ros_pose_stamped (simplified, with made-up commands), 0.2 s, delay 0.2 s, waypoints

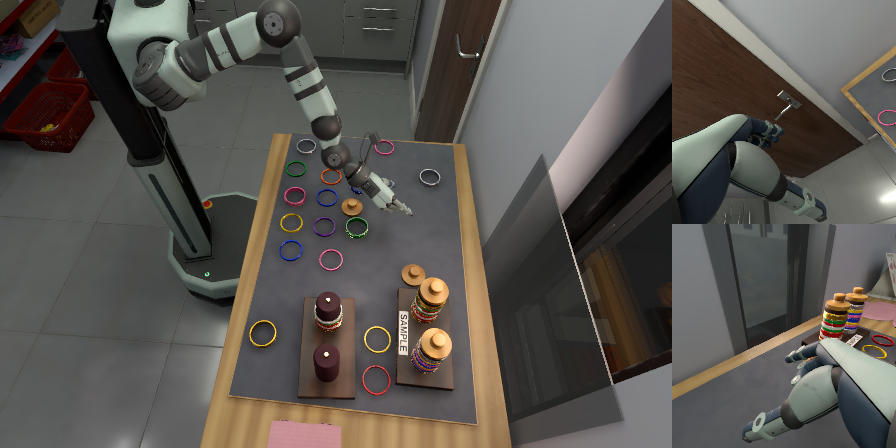R 586 -464 121, 73 12 -67, 17 -99 1, 58, tips 13 -8 104, 13 87 104, 5 37 62, -8 34 56. L 499 9 432, 0 0 -100, -100 0 0, 81, tips 13 10 103, 18 -89 104, 3 -89 105, -11 -90 102. Base. Camera 312 -1023 893, 11 55 -83, 98 -18 1
right_pose: {position: {x: 0.5855, y: -0.4640, z: 0.1205}, orientation: {x: -0.911, y: -0.079, z: -0.405, w: 0.032}}
right_gripper: {position: 0.0577}
right_thumb: {thumb_x: 0.0129, thumb_y: -0.0084, thumb_z: 0.1036}
right_index: {index_x: 0.0127, index_y: 0.0870, index_z: 0.1044}
right_middle: {middle_x: 0.0053, middle_y: 0.0367, middle_z: 0.0620}
right_ring: {ring_x: -0.0082, ring_y: 0.0341, ring_z: 0.0555}
left_pose: {position: {x: 0.4985, y: 0.0087, z: 0.4324}, orientation: {x: -0.707, y: 0.707, z: 0.001, w: 0.000}}
left_gripper: {position: 0.0806}
left_thumb: {thumb_x: 0.0126, thumb_y: 0.0103, thumb_z: 0.1033}
left_index: {index_x: 0.0177, index_y: -0.0890, index_z: 0.1043}
left_middle: {middle_x: 0.0034, middle_y: -0.0895, middle_z: 0.1053}
left_ring: {ring_x: -0.0106, ring_y: -0.0901, ring_z: 0.1021}
base: {forward: 0.0000, left: 0.0000, turn_left: 0.000}

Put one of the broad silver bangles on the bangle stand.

right_pose: {position: {x: 0.6492, y: -0.3943, z: 0.0805}, orientation: {x: -0.912, y: -0.070, z: -0.403, w: 0.026}}
right_gripper: {position: 0.0586}
right_thumb: {thumb_x: 0.0121, thumb_y: -0.0088, thumb_z: 0.1038}
right_index: {index_x: 0.0128, index_y: 0.0872, index_z: 0.1044}
right_middle: {middle_x: 0.0054, middle_y: 0.0369, middle_z: 0.0617}
right_ring: {ring_x: -0.0082, ring_y: 0.0341, ring_z: 0.0556}
left_pose: {position: {x: 0.4990, y: 0.0087, z: 0.4319}, orientation: {x: -0.707, y: 0.707, z: 0.001, w: 0.000}}
base: {forward: 0.0002, left: 0.0002, turn_left: 0.000}
